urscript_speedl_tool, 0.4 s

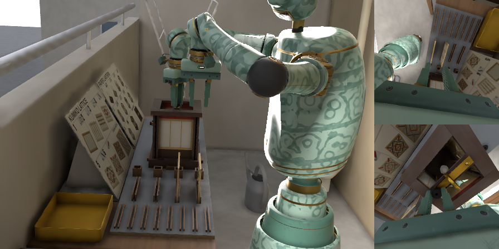R -18 407 1523, 0 100 0, 55 0 83, 24. L 48 336 1265, -1 100 1, -100 -1 1, 30. Base. Camera 1415, 1 31 95, 100 -4 0

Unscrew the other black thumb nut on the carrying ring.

speedl(in_tool([0.001, 0.000, 0.000, 0.00, 0.00, -2.09]), a=5) # right
rq_move(208) # right
speedl(in_tool([0.000, 0.000, 0.000, 0.00, 0.00, 0.00]), a=5) # left
rq_move(185) # left
set_base([0.000, 0.000, 0.000])
